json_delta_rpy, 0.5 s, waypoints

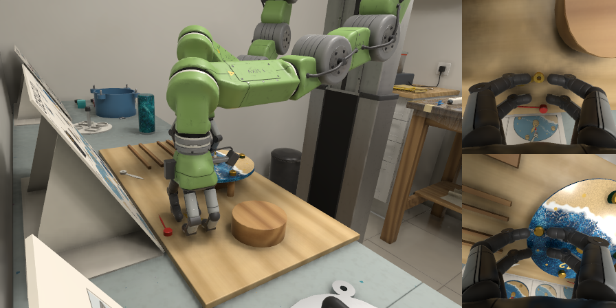R 499 10 67, -1 0 -100, -33 94 1, 23, tips 18 -20 130, 18 19 131, -18 19 131, -18 -19 130. L 616 219 13, 0 0 -100, 11 99 0, 22, tips 18 19 131, 18 -19 131, -18 -19 131, -18 19 131. Base. Camera 851 661 340, -54 -76 -35, -83 56 6

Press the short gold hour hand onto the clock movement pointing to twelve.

{"right": {"position": {"x": 0.0, "y": -0.1, "z": 0.0}, "thumb": {"thumb_x": 0.0, "thumb_y": -0.3, "thumb_z": 0.0}, "index": {"index_x": 0.0, "index_y": -0.1, "index_z": 0.1}, "middle": {"middle_x": 0.0, "middle_y": -0.7, "middle_z": -0.1}, "ring": {"ring_x": 0.0, "ring_y": 0.4, "ring_z": -0.3}}, "left": {"position": {"x": -6.8, "y": -6.7, "z": 11.3}, "rotation": {"roll": -0.1, "pitch": -0.1, "yaw": -35.4}, "grip": 0.17, "thumb": {"thumb_x": 0.0, "thumb_y": -0.1, "thumb_z": 0.0}, "index": {"index_x": 0.0, "index_y": 0.4, "index_z": 0.1}, "middle": {"middle_x": 0.0, "middle_y": -0.7, "middle_z": 0.0}, "ring": {"ring_x": 0.0, "ring_y": 0.1, "ring_z": -0.1}}, "base": {"forward": -0.1, "left": 0.0, "turn_left": 0.0}}
